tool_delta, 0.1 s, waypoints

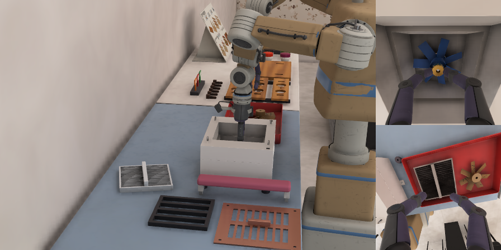R 242 621 2086, 0 100 0, 42 0 91, 48, tips 0 -33 146, 0 32 146. L 173 723 1773, 0 100 0, 13 0 99, 17, tips 0 17 145, 0 -17 146. Base. Camera 1576, 0 35 94, 100 0 0

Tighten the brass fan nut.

R500500500499500500501t500499500i500501500 L502499498500501603485t500469482i500545470 B500500500
